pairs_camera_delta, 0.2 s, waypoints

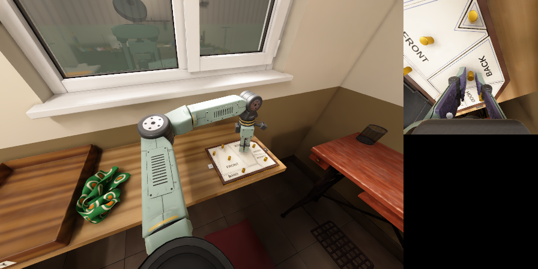R 210 61 675, 10 77 63, 12 -64 76, 20. Base. Head -14 40. Camera 517, 0 -76 -64

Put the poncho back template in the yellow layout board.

position x=+0 y=-14 z=-12 rotation rx=+0.1 ry=+0.0 rz=+0.0 grip=+10
